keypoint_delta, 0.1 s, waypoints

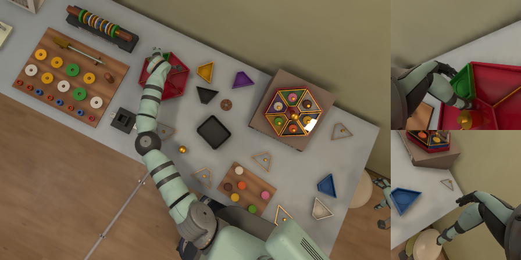R 699 1132 -62, 0 100 -1, 7 1 100, 81, tips 13 -10 103, 18 89 104, 3 90 105. L -124 1241 494, 1 100 -1, 28 -1 -96, 66, tips 13 1 104, 20 -78 105, 5 -78 105. Base. Camera 1279, 2 99 16, 100 -2 0

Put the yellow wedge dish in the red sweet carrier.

R500500499501501501500500501t500500500 L504452500501499496499499504t500500500i500498500m500498500 B500499500
